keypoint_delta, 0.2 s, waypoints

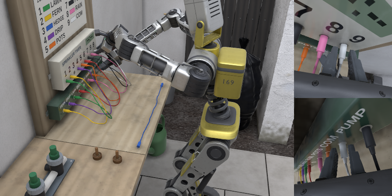R -255 818 1616, -80 51 -32, 16 70 70, 21. L -256 700 1602, -62 64 45, 21 -42 88, 21. Base. Camera 909, 0 53 85, 100 0 0

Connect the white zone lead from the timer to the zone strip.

R500500500499497498500503504 L501499500500499503498503495 B500500500
